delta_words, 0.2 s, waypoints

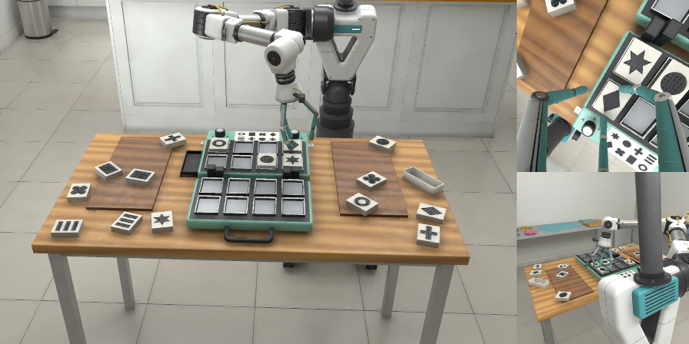R 126 896 1621, 21 98 -1, -98 21 4, 72, tips 0 -41 200, 37 22 200, -37 23 201. Base. Camera 976, 0 53 85, 100 0 0

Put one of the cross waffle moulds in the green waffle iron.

R right 0 close 3t500500500i499499500m502498499 B500500500
